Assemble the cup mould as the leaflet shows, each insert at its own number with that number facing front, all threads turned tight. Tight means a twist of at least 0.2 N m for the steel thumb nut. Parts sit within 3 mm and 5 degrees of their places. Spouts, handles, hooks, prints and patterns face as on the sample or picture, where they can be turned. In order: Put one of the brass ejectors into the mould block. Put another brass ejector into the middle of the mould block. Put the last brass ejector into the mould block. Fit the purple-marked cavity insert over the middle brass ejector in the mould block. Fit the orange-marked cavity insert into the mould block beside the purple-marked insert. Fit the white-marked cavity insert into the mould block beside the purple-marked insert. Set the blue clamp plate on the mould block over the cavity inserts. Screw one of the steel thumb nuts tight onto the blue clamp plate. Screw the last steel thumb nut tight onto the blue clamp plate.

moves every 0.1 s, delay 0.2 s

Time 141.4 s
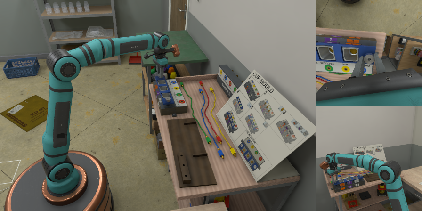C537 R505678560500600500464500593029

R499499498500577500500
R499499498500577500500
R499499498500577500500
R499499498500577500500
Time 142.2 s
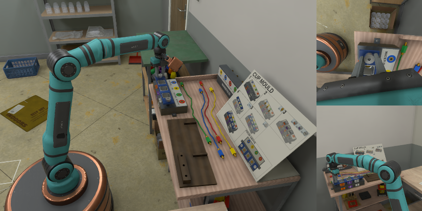C537 R505678560500600500593500537029

R499499498500574500500
R499499498500556500500
hold
R499499498500516500500
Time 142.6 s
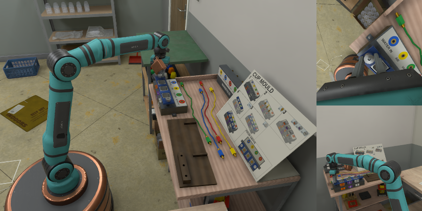C537 R505678560500600500592500461029

hold
hold
hold
hold
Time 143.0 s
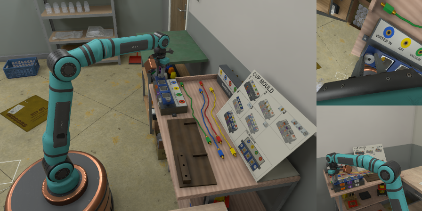C537 R505678560500600500577500436029

R499498499500500500500
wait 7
R499498499500500500510
R499499499500499500509
R499499498500494500500
R499499498500476500500
R499499498500455500500
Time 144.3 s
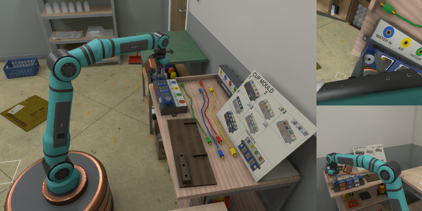C537 R505678560500600500577500436029

R499499499500438500500
R499499499500430500500
R499499499500427500500
R499499499501425499500
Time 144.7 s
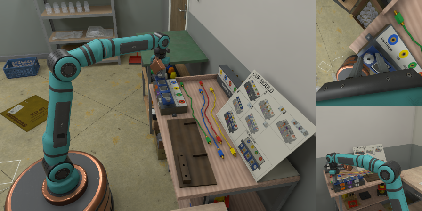C537 R505678560500600500596500474038

R499498499501425499500
R499498499501424499500
R499498499500424499500
R499498499500424500500
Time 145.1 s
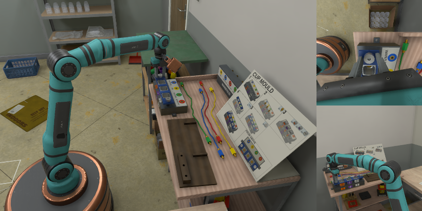C537 R505678560500600500588500548038

R499499499500425500500
R499499499501425500500
R499499499501425500500
R499498499501425500500
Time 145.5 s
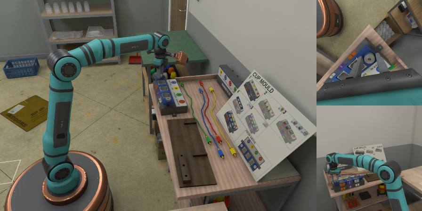C537 R505678560500600499529501596038

R499498499501425500500
R499498499501424500500
R499498499501424500500
R499498499501424500500
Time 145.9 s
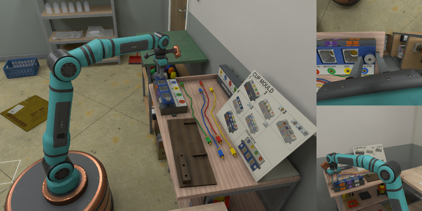C537 R505678560500600500454500589038

R499498499500425500500
R499499499500425500500
R499499500500425500500
R499499500500425500500
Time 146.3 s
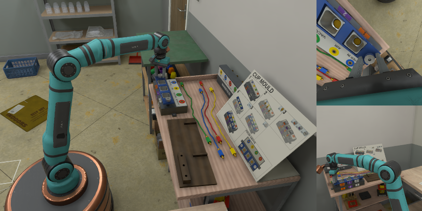C537 R505678560500600500405500530038

R499498499500424500500
R499498499500424500500
R499498499500424501500
R499498499500425501500
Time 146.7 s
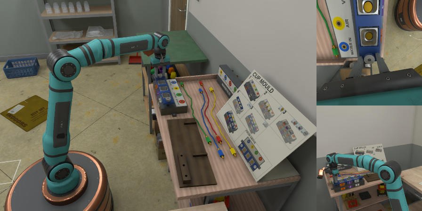C537 R505678560501600500411500455038

R499499499500425500500
R499499499500428500500
R498498499500446500500
R499498499500467500463
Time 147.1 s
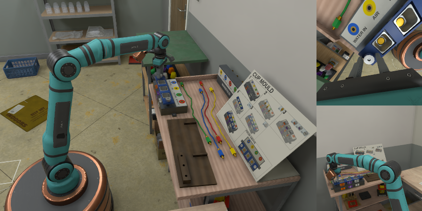C537 R505678560500600500468500405038

hold
hold
hold
hold
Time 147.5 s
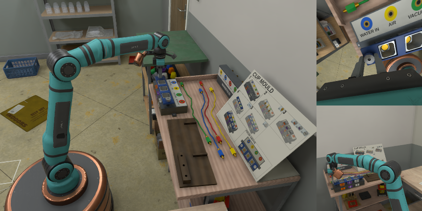C537 R505678560500600501505501400029

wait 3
R499499498499522500500
R499499498499544500500
R499499498499564500500
R499499498499572500500
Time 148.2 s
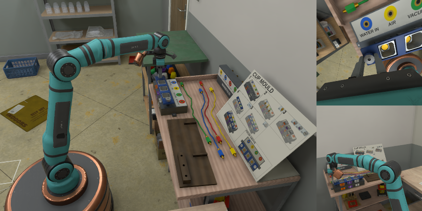C537 R505678560500600501499501400029

R499499498499576500500
R499499498499577500500
R499499498500577501500
R499499498500577501500
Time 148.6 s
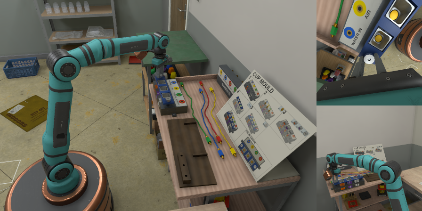C537 R505678560500600501434501425029

R499499498500577501500
R499499498500577501500
R499499498500577501500
R499499498500577501500
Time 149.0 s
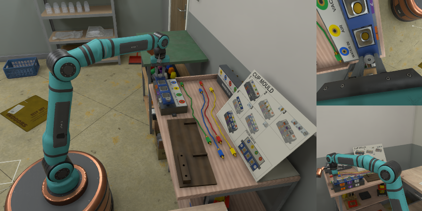C537 R505678560501600500400501494029

R499499498500577501500
R499499498500577501500
R499499498500577501500
R499499498501577501500
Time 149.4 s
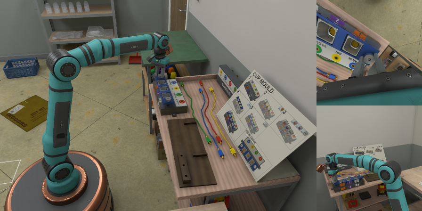C537 R505678560501600500425501566029

R499499498501577500500
R499499498501577500500
R499499498501578500500
R499499498501578500500
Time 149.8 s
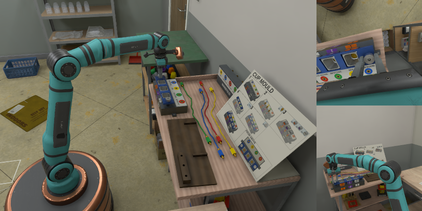C537 R505678560500600500492500600029

R499499498501578500500
R499499498501577500500
R499499498501577500500
R499499498500577500500
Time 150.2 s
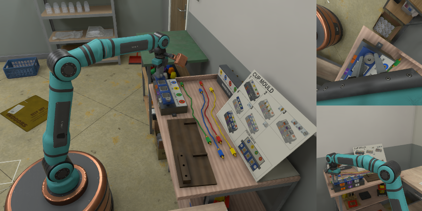C537 R505678560500600500565500576029

R499499498500577500500
R499499498500577500500
R499499498500577499500
R499499498500574499500
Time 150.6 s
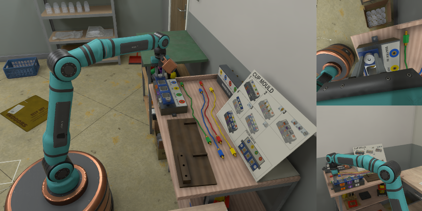C537 R505678560500600500600500508029

R499499498500556500500
hold
hold
hold
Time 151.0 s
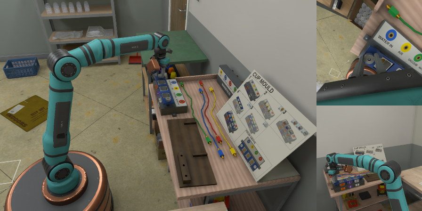C537 R505678560500600500582501442029

hold
hold
R499498499500500500500
hold
hold
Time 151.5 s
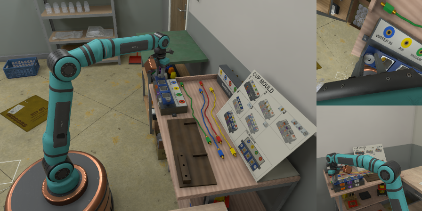C537 R505678560500600500577501436029

hold
R499499499500499500510
R499499498500495499508
R499499498500477499500
R499499498500456499500
R499498499500439500500
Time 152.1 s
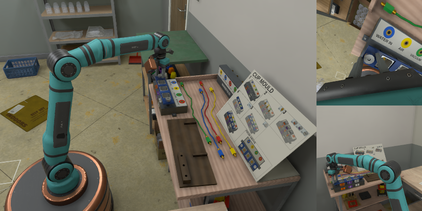C537 R505678560500600500578501437037

R499498499500430500500
R499498499500427500500
R499498499500425500500
R499498499500425499500
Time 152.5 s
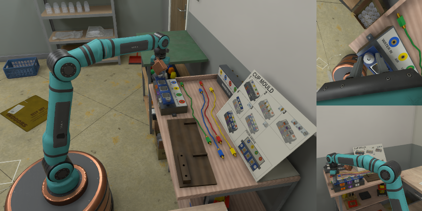C537 R505678560500600500598500482037

R499498500500425499500
R499499500501425499500
R499498499501425500500
R499499499501425500500
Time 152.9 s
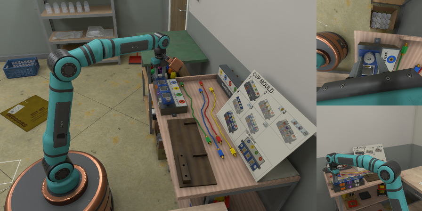C537 R505678560500600500583500556037

R499498499501425500500
R499498499501425500500
R499498499501424499500
R499498499501424499500
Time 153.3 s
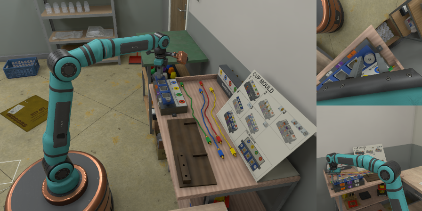C537 R505678560500600500521500598037

R499498499500425499500
R499498499500425500500
R499498499500425500500
R499499499500425500500
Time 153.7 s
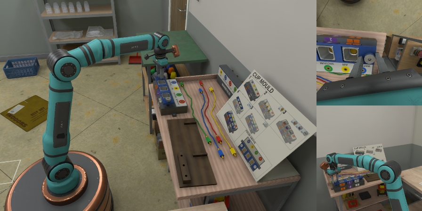C537 R505678560500600500446500584037

R499499499500428500500
R499498499500446500500
R499498499500467501463
hold
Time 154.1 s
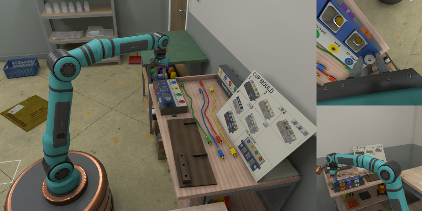C537 R505678560501600500403501523037

hold
hold
hold
hold
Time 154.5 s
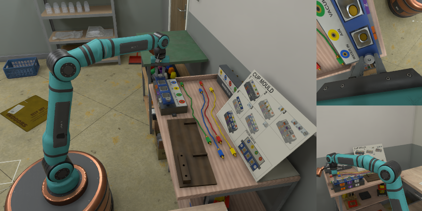C537 R505678560500600500400500494029

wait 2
R499498499500523501500
R499499499500546501500
R499499499500567500500
R499499499500576500500
R499499499501579500500
